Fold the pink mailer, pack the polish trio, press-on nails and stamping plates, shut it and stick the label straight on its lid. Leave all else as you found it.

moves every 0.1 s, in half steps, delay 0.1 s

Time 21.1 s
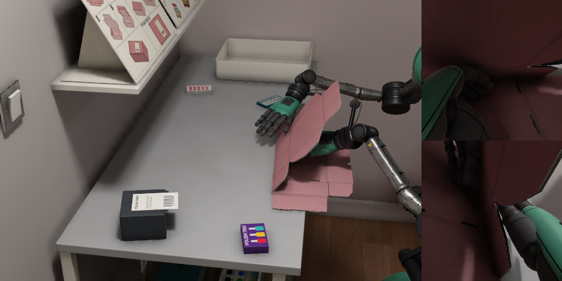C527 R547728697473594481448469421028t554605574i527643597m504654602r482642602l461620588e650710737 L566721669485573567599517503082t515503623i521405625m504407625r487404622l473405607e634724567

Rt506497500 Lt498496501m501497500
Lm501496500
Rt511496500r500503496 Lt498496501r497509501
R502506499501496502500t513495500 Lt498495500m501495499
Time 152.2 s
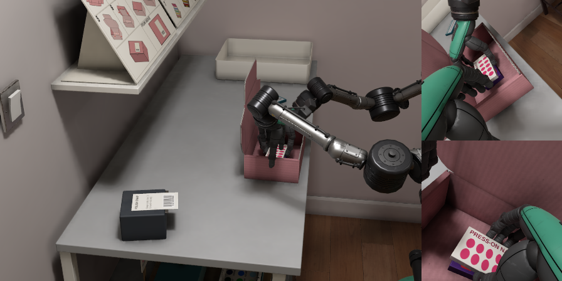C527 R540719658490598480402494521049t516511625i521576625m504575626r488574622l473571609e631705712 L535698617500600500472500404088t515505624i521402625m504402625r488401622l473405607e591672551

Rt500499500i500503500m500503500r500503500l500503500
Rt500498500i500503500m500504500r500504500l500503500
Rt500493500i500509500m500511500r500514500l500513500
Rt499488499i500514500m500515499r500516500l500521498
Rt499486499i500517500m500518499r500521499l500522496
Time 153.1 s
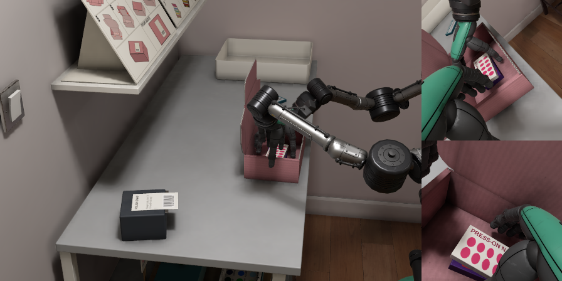C527 R540720658491598480402495521088t515495624i521598625m504598625r488599622l473599605e632706712 L535698617500600500472500404088t515505624i521402625m504402625r488401622l473405607e591672551

R500498500
hold
R500496500
R502484500
R502464499
R502444499
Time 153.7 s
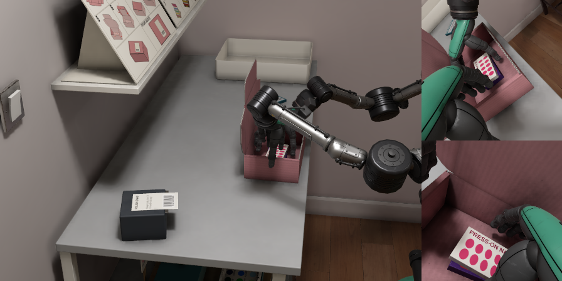C527 R540718658491598480402495522088t515495624i521598625m504598625r488599621l473599605e631705712 L535698617500600500472500404088t515505624i521402625m504402625r488401622l473405607e591672551

R502428500
R504428516500502500500
R511446540500506498500
R515468564503512497500
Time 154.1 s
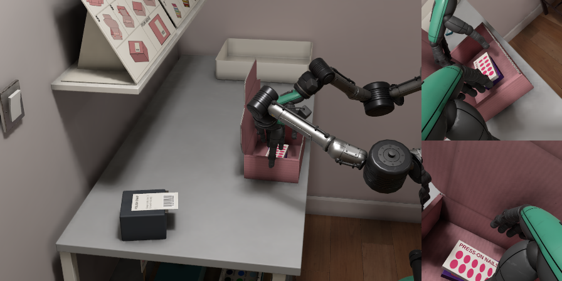C527 R541704660490598480403495523088t515495624i521598625m504598625r488599621l473599605e627700712 L535698617500600500472500404088t515505624i521402625m504402625r488401622l473405607e591672551

R517482580505516497500e519488542
R522490588505518497500
R521492590503518497500
R521492590503516495500
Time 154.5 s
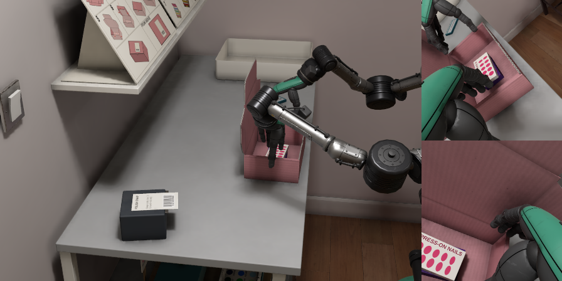C527 R545700677490598484406496534088t515495624i521598625m504598625r488599621l473599605e631698720 L535698617500600500472500404088t515505624i521402625m504402625r488401622l473405607e591672551

R521494590505516495500
R521494590505518495500
R521492590505518497500
R522492588505518497500
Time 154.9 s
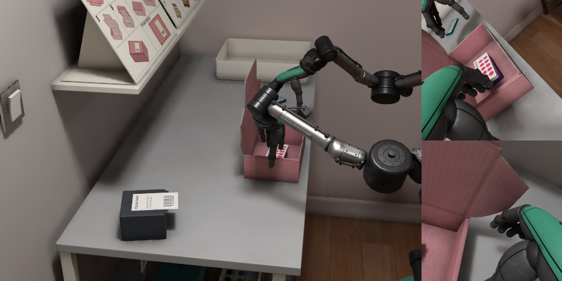C527 R549699697492599488411498546088t515495624i521598625m504598625r488599621l473599605e637697728 L535698617500600500472500404088t515505624i521402625m504402625r488401622l473405607e591672551

R520494587505518495500e531482534
R515498588505516495500
R507504590505516497500
R498514590505516497500
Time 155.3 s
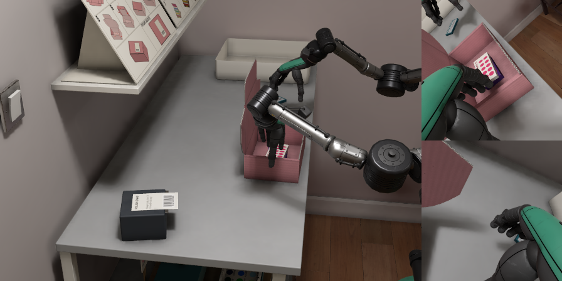C527 R553698717493599493418498557088t515495624i521598625m504598625r488599621l473599605e644694735 L535698617500600500472500404088t515505624i521402625m504402625r488401622l473405607e591671551

R492520589505518497500
R489522588505518497500
R489522588505516497500
R489522588505516497500
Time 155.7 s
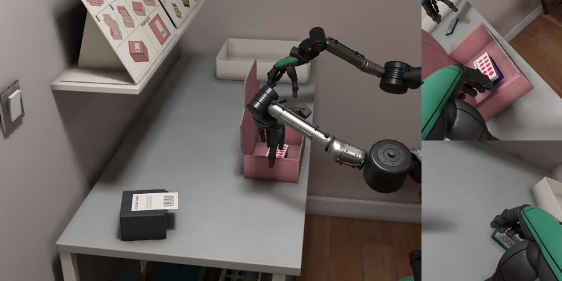C527 R552702736495600496425499567088t515495624i521598625m504598625r488599621l473599605e648692738 L535698617500600500472500404088t515505624i521402625m504402625r488401622l473405607e591671551

R489522588505516497500
R489522588505516497500
R489522588505516497500
R490520576505514497500
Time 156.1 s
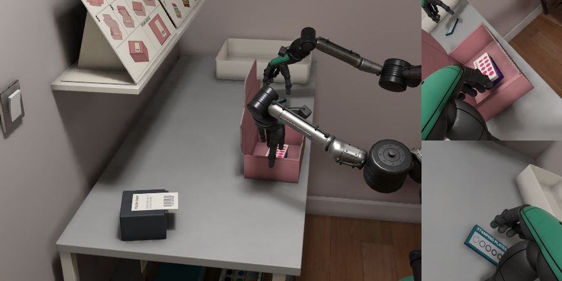C527 R549707756498600500434499575088t515495624i521598625m504598625r488599621l473599605e647690738 L535698617500600500472500404088t515505624i521402625m504402625r488401622l473405607e591671551

R492516558504512499500
R496510534
R499502514502502500500
hold
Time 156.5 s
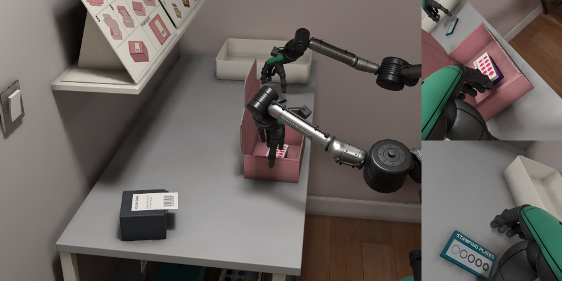C527 R548711767499600502439498579088t515495624i521598625m504598625r488599621l473599605e645689738 L535698617500600500472500404088t515505624i521402625m504402625r488401622l473405607e591671551

hold
hold
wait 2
L502500499
hold
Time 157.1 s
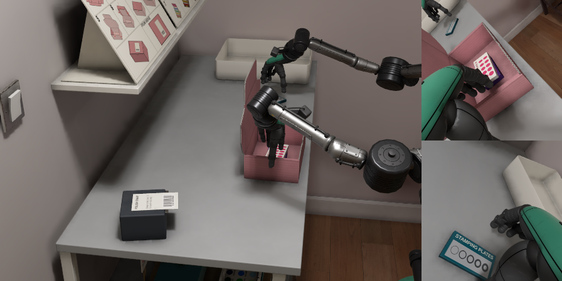C527 R548711767499600502439497579088t515495624i521598625m504598625r488599621l473599605e645689738 L535698617500600500472500404088t515505624i521402625m504402625r488401622l473405607e591671551

hold
L500498500
hold
R500502500t500504500i500497500m500496500r500497500l500498501
R498512501500500502500t500507500i500495500m500494500r500495500l500496502
R495528503497500503500r500495500
R494542507497500505500t500505500i500496500m500495500r500494500l500496502e512510503
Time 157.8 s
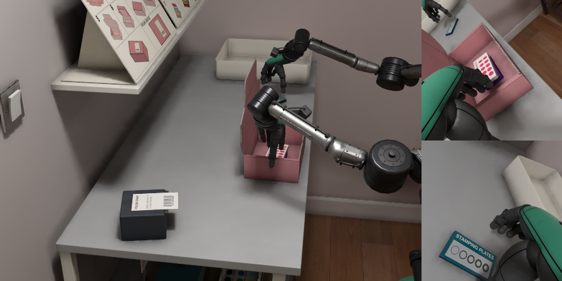C527 R548712767498600502439497579081t515499624i521595626m504595625r488596621l473597606e645689738 L535698617500600500472500404088t515505624i521402625m504402625r488401622l473405607e591672550

R494550507496500507500i500499500m500499500l500497501
R497548505t500508500i500497500m500498500
R498536501t500502500i500499500
R500524500t500499500i500498500l500499500
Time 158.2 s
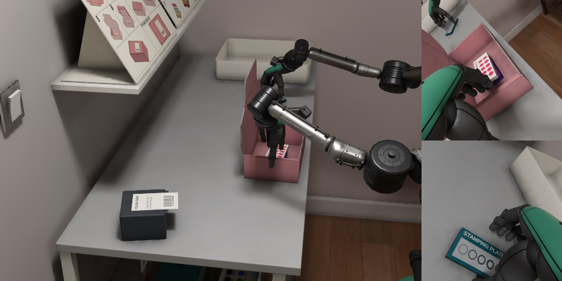C527 R546722768495600500439497579072t515505624i521592625m504591625r488590621l473592608e647692738 L535698617500600500472500404088t515505624i521402625m504402625r488401622l473405607e591672550

R500516500l500499501
R500510500l500498501
hold
Rl499501500
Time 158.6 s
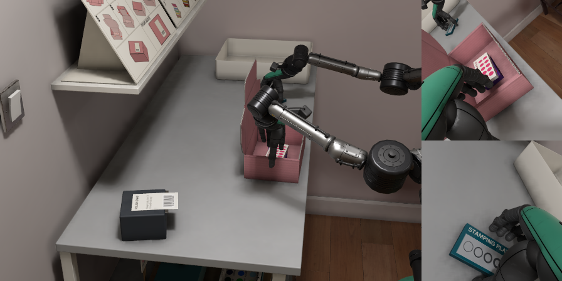C527 R546725768494600500439497579071t515504624i521590625m504590625r488590621l473591608e648693737 L535698617500600500472500404088t515505624i521402625m504402625r488401622l473405607e591672550

hold
Rt500504500i500498500m500497500r500497500l500497501
Rt500506500i500495500m500495500r500495500l500495501
Rm500495500r500495500
R500500500t500506500i500495500m500495500r500495500l500497500
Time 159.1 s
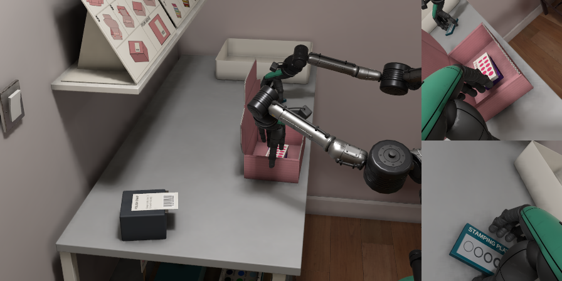C527 R546726768495600499439497579067t515506624i521588625m504588625r488588621l473588609e648693737 L535698617500600500472500404088t515505624i521402625m504402625r488401622l473405607e591672550

Rt500506500i500495500m500495500r500495500l500496500
Rt500506500i500495500m499495500r500495500
Ri500495500m499495500r500495500l500496500
Rt500505500i500495500m500496500r500495500l500497500
